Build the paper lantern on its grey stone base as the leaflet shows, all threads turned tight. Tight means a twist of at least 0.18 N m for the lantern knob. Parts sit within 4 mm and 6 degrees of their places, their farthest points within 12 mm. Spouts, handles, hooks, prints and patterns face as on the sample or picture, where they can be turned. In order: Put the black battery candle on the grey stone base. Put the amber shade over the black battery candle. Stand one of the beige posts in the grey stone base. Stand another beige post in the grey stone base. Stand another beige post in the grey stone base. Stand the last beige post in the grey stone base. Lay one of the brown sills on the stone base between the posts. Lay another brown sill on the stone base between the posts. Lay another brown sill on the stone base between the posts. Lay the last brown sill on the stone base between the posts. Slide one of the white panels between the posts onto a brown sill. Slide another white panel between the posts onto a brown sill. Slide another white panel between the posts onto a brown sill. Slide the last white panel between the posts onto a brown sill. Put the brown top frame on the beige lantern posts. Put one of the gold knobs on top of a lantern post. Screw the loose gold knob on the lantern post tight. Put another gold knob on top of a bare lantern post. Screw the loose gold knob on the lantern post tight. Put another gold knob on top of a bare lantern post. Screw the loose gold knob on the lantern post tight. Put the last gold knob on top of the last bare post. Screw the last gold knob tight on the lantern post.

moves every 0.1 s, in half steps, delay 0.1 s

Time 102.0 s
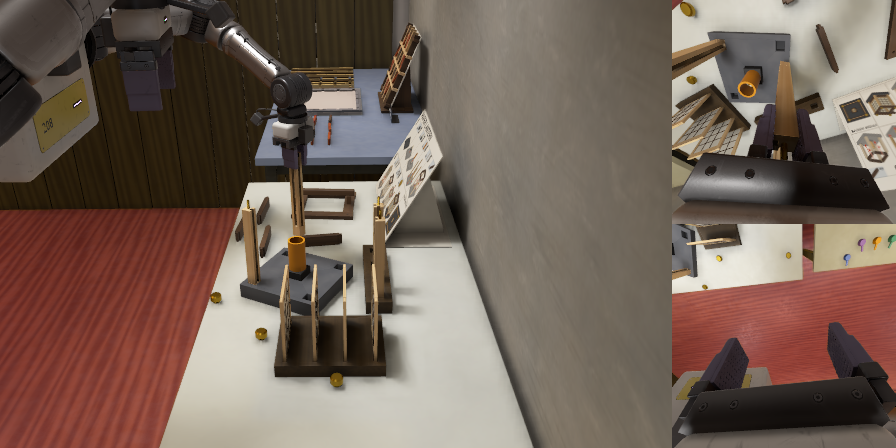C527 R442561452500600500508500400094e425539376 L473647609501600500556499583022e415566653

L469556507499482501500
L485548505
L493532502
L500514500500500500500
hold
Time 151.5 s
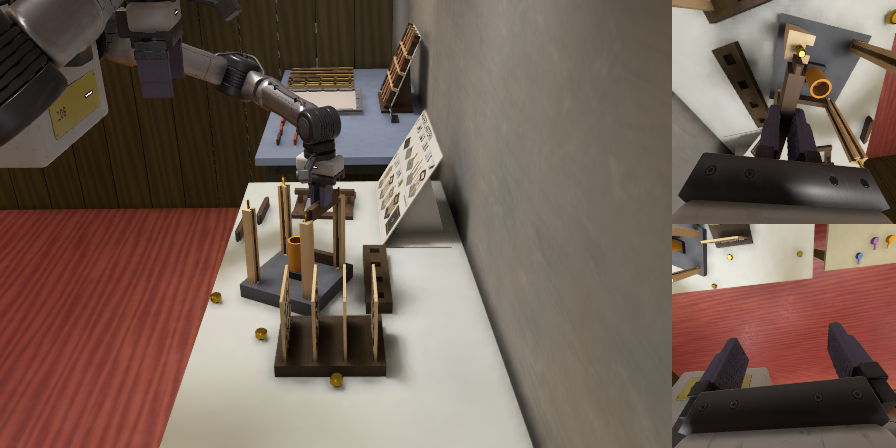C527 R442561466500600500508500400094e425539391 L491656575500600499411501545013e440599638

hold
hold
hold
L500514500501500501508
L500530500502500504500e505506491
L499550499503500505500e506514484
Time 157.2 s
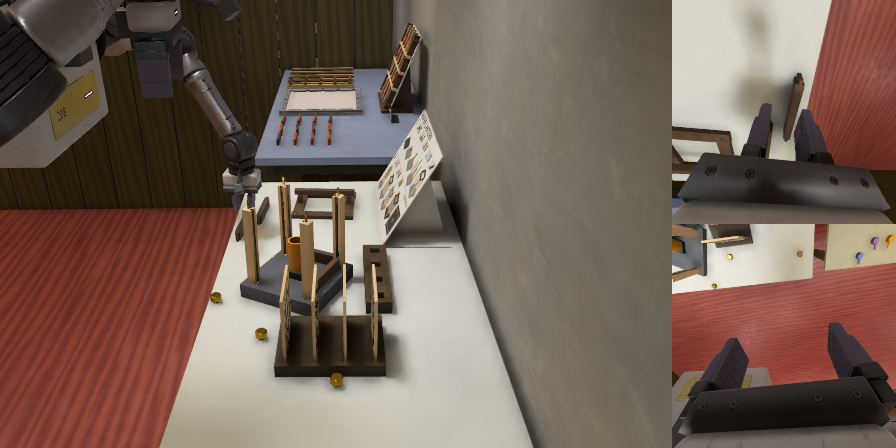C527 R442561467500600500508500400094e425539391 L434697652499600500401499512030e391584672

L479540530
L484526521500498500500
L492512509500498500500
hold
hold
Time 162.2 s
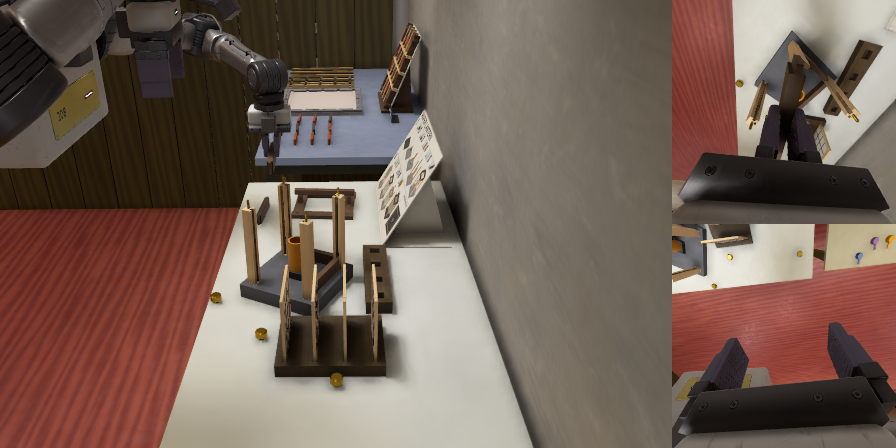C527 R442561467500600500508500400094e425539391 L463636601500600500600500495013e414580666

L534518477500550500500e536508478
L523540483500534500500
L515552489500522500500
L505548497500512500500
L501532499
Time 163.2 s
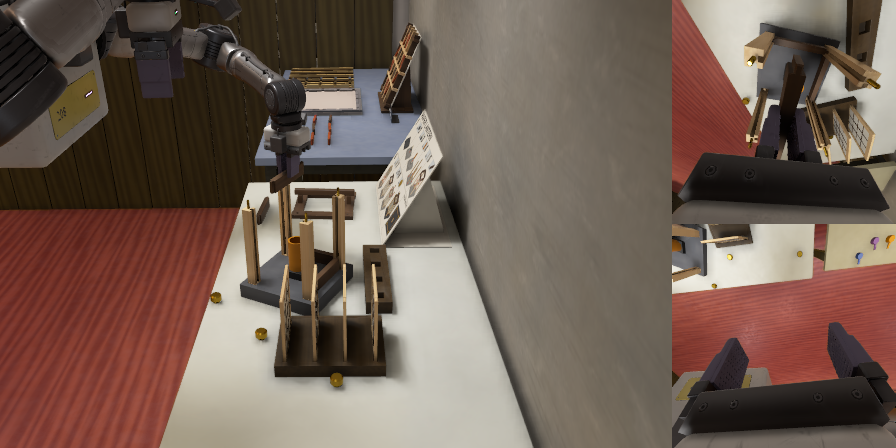C527 R442561467500600500508500400094e425539391 L472647596500600500589500454013e423586659

L470500500
L455502500501500499500
L449504497
L453508498
L465512501501498501500
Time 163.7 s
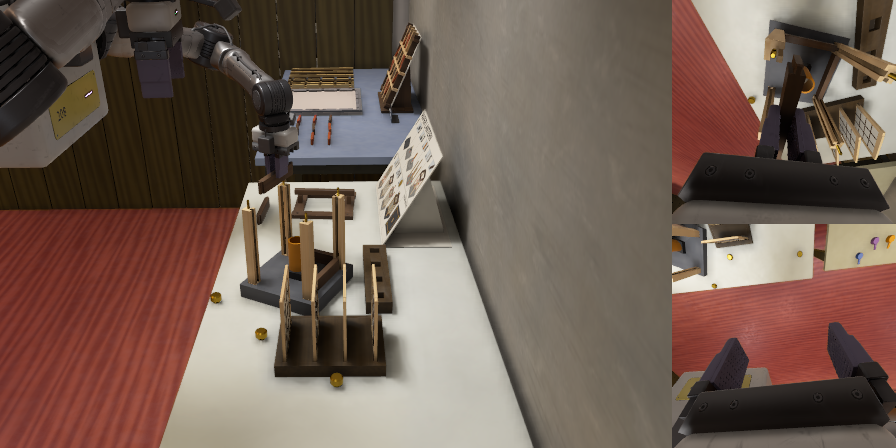C527 R442561467500600500508500400094e425539391 L464647596501600500589499454013e419585662

L482520500
L493526499
L499524499
L500518500
L500510500
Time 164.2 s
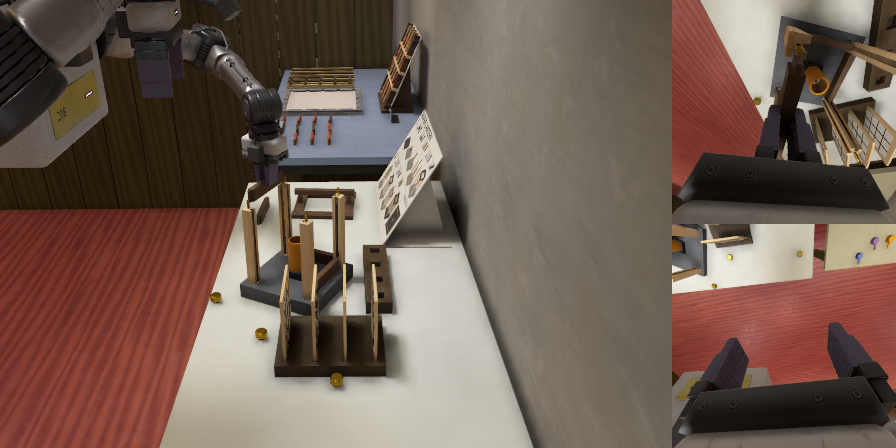C527 R442561466500600500508500400094e425539391 L459652596500600501589500455013e417587662

L500504500
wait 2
L501502499
L501504499
L501506499
L500508500
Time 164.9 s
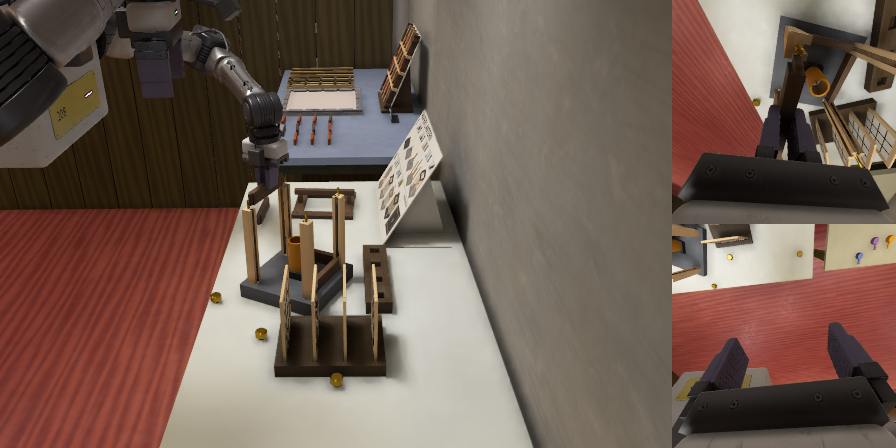C527 R442561467500600500508500400094e425539391 L459654595500600501589500455013e417588662

L500510500
L500512500
L500512500
L500510500
L500508500
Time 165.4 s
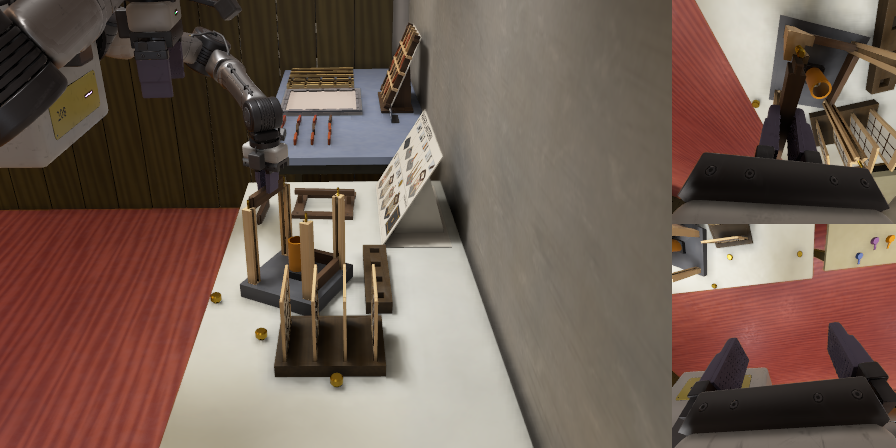C527 R442561467500600500508500400094e425539391 L459656595500600501589500455013e417589662

hold
hold
hold
L500514500500502497508
L500530500498502496500
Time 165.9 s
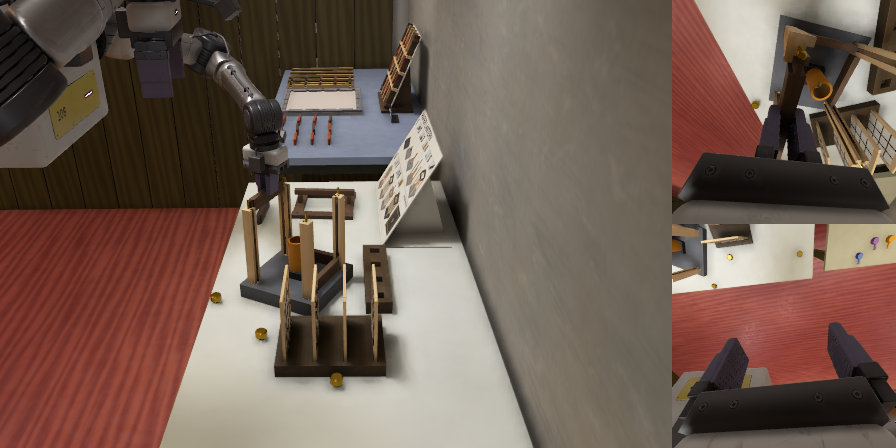C527 R442561467500600500508500400094e425539391 L459658595501600501589500455013e417590661

L500550500497500495500
L500562500497498492500
L500578500497500492500e497526492
L499586499495500493500
L500590500
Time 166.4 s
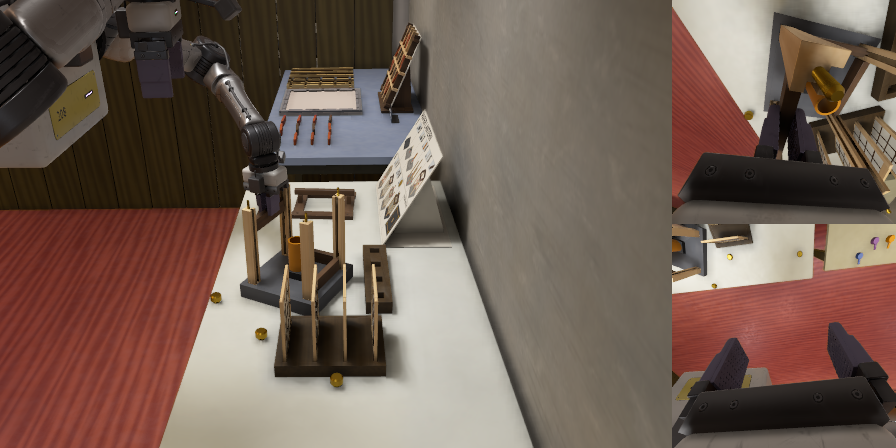C527 R442561467500600500508500400094e425539391 L459673595506600498589494454014e416595660

L499590499500500497508
L500584500501500499508
L500576500
L500564500
L500550500
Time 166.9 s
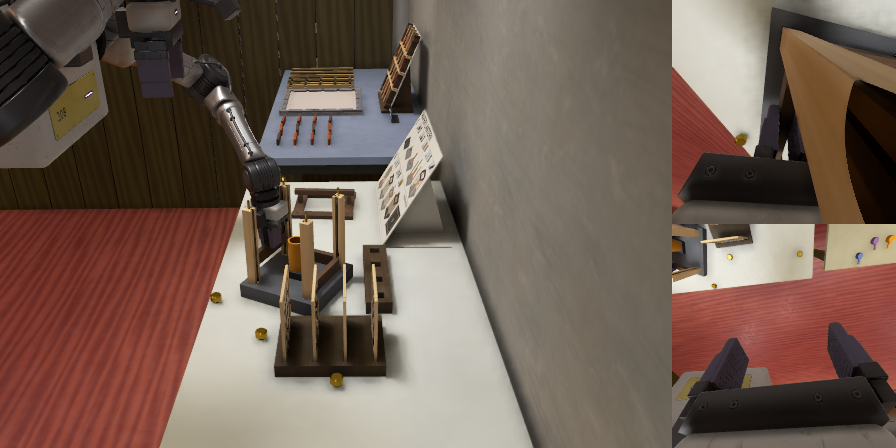C527 R442561467500600500508500400094e425539391 L459695595507600498589493455014e416605654

L500536500
L500526500
L500520500
L500514500
L500508500
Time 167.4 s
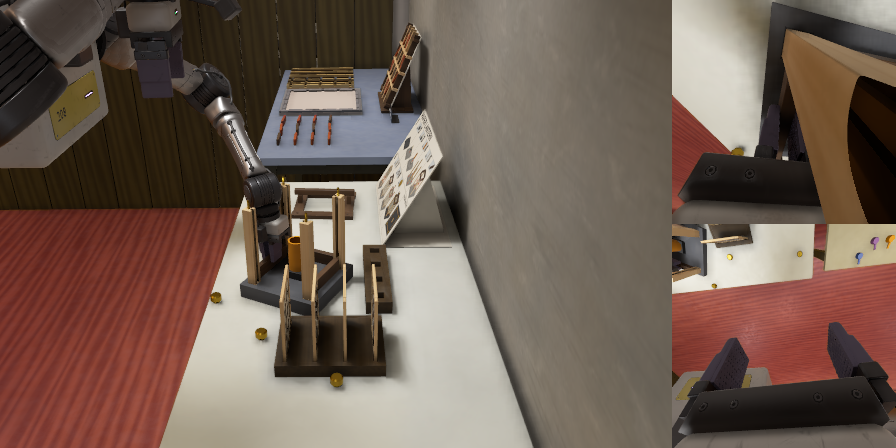C527 R442561466500600500508500400094e425539391 L459703595508600498589492455014e417610650

hold
hold
L500500500
hold
hold
hold
L500500500500500500516
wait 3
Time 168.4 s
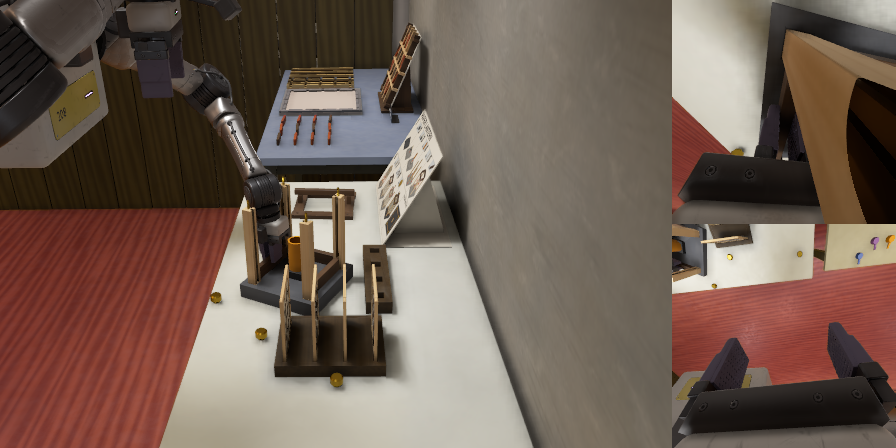C527 R442561467500600500508500400094e425539391 L459704595508600498589492455014e417610650

hold
hold
L500494500
L500478500
L500454500
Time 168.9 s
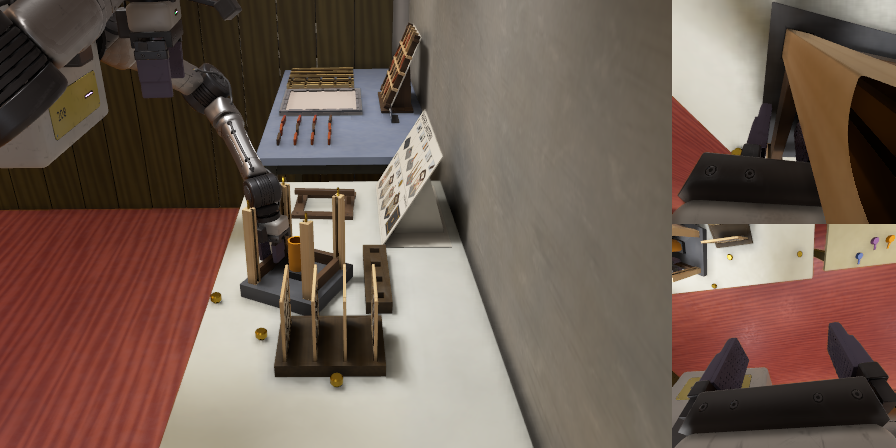C527 R442561466500600500508500400094e425539391 L459703595507600498589492455030e417610650

L501424501
L501400501
L501380501
L500372500
L500366500
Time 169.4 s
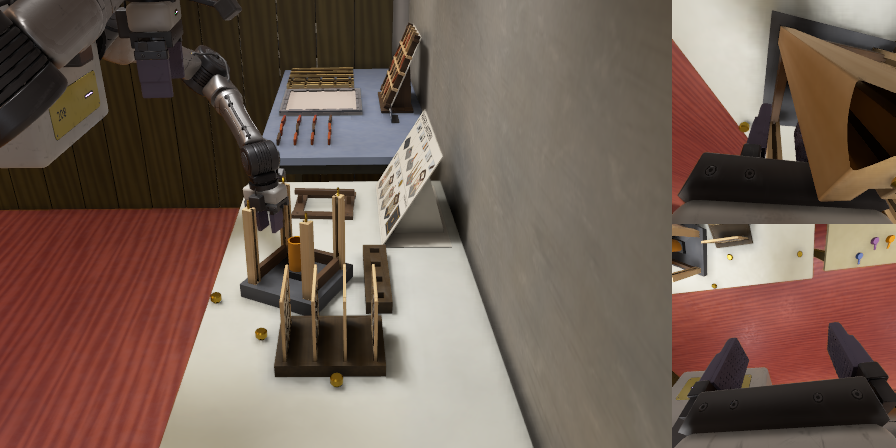C527 R442561467500600500508500400094e425539391 L459679595508600498589492455030e415600657

L500372500
L500384500
L499402504
L498426517
L495456536499496501500
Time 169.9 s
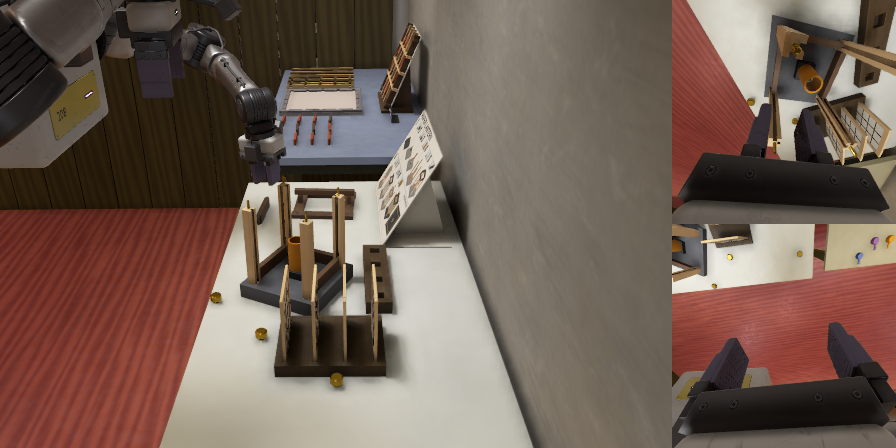C527 R442561466500600500508500400094e425539391 L459649596508600498589492454030e413587664

L492490557499494501500
L486520576500492503500
L483544594500490503500
L482558607500488503500
L482568613501488501500
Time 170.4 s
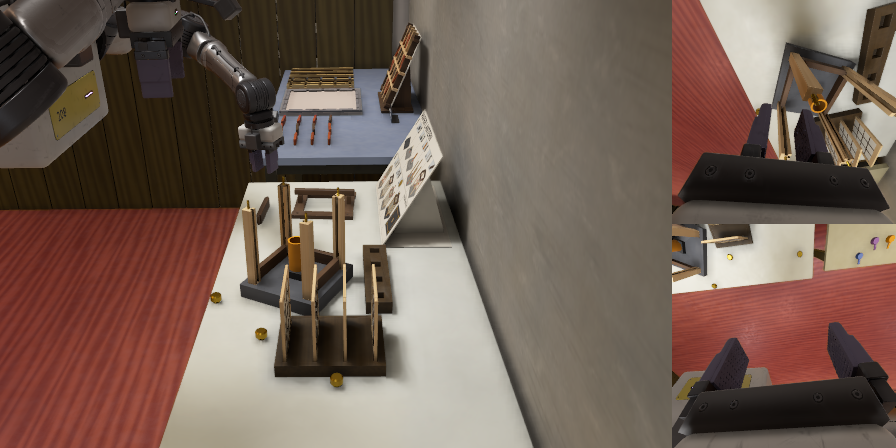C527 R442561466500600500508500400094e425539391 L456652614506600498592494461030e402579671

L481572612501488501500
L482574610500488503500
L482576610500486503500
L482574610501488501500
L481574609501488501500
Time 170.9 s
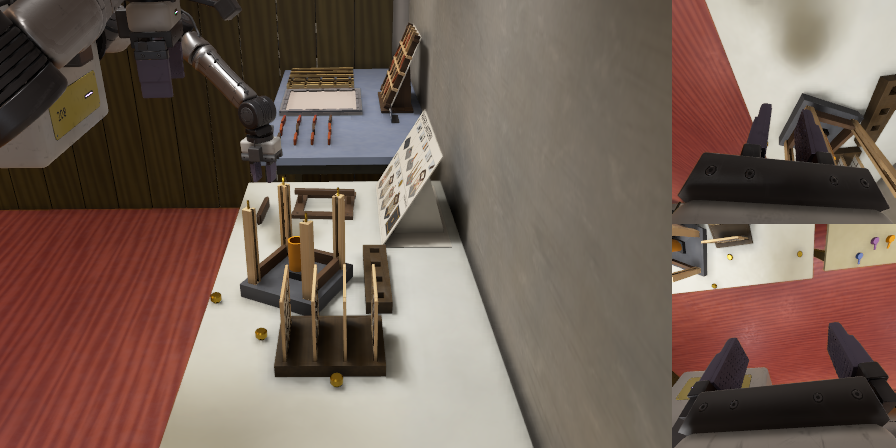C527 R442561467500600500508500400094e425539391 L451671643504600499596496471030e392575674

L481574609500488503500e505512497
L482574610500488503500
L483572609501488501500
L479572607503488503500
L482570602501488501500
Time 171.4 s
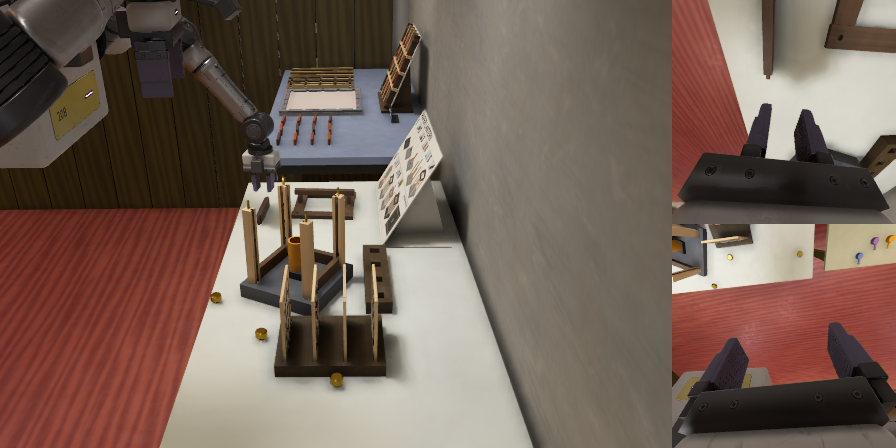C527 R442561467500600500508500400094e425539391 L446690671502600499598498482030e393580673

L485562591500490503500
L489552576500492503500
L492540557501494501500
L494528537500494500500
L495518520
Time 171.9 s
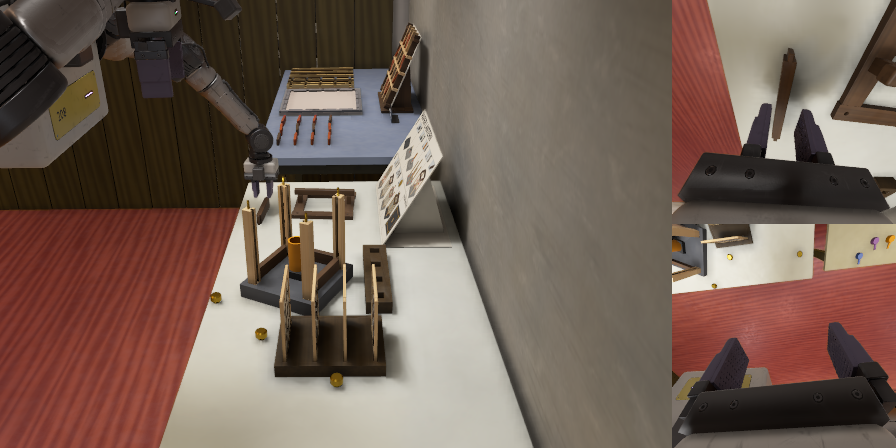C527 R442561467500600500508500400094e425539391 L443704692500600500599500489030e397593668

L498508509
hold
hold
L501510496
L502522491501500501500
L502532486
